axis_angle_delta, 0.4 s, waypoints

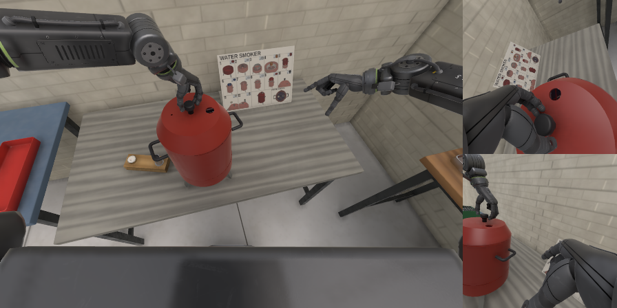R 544 -258 422, -17 55 -82, 80 57 21, 59, tips 13 -9 104, 13 88 104, 5 36 62, -8 34 55, -18 32 50. L 522 122 429, -20 15 -97, -78 57 25, 41, tips 13 -12 105, 20 -66 105, 6 -67 105, -8 -34 55, -18 -33 50. Base. Head 0 59. Camera 123 0 817, 51 0 -86, 0 -100 0

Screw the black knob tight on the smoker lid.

right position: 0.0 0.0 0.0; thumb: 0.0 0.0 0.0; index: 0.0 0.0 0.0; middle: 0.0 0.0 0.0; ring: 0.0 0.0 0.0; little: 0.0 0.0 0.0
left position: 0.0 0.1 0.1; rotation: 0.00 -0.01 1.00 57.6; gripper: 3.2; thumb: 0.0 -0.5 0.0; index: 0.0 0.5 0.0; middle: 0.0 0.5 0.0; ring: 0.0 0.0 0.0; little: 0.0 0.0 0.0
base: 0.0 0.0 0.0
head: -0.2 0.0
